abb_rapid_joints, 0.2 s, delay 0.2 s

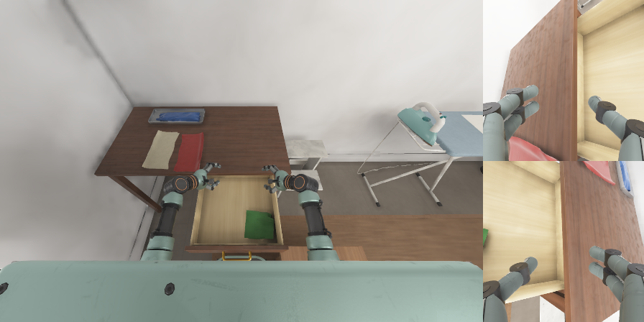R joints -4 0 96 34 -61 -19, 517 -123 893, 51 49 -70, 80 1 60, 67, tips 0 -43 145, 12 41 146, -12 41 147. L joints -4 2 93 43 -53 -28, 533 124 901, 59 -53 -61, -72 0 -70, 64, tips 0 41 145, 12 -40 147, -12 -40 147. Torso joints 845. Base. Head 0 55. Camera 125 0 1601, 57 0 -82, 0 -100 0
T_ROB_R: MoveAbsJ [-3.8,0.0,95.9,34.2,-60.6,-19.2], vmax, fine, tool0;
T_ROB_R: g_MoveTo 67.1;
T_ROB_R: Set_thumb [0.0,-42.8,145.1];
T_ROB_R: Set_index [11.5,41.3,146.5];
T_ROB_R: Set_middle [-11.5,41.4,146.6];
T_ROB_L: MoveAbsJ [-4.0,1.7,93.3,43.1,-53.1,-27.7], vmax, fine, tool0;
T_ROB_L: g_MoveTo 64.4;
T_ROB_L: Set_thumb [0.0,41.4,145.4];
T_ROB_L: Set_index [11.5,-40.3,146.6];
T_ROB_L: Set_middle [-11.5,-39.9,146.6];
Set_torso [845.3];
Set_base [0.0,0.0,0.0];
Set_head [0.1,54.9];

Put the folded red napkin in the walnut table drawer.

T_ROB_R: MoveAbsJ [-1.7,0.2,94.2,35.2,-59.8,-19.8], vmax, fine, tool0;
T_ROB_R: g_MoveTo 67.5;
T_ROB_R: Set_thumb [0.0,-43.1,145.1];
T_ROB_R: Set_index [11.5,41.7,146.5];
T_ROB_R: Set_middle [-11.5,41.7,146.6];
T_ROB_L: g_MoveTo 65.0;
T_ROB_L: Set_thumb [0.0,40.9,145.4];
T_ROB_L: Set_index [11.5,-40.0,146.6];
T_ROB_L: Set_middle [-11.5,-39.7,146.6];
Set_base [0.0,-0.1,0.0];
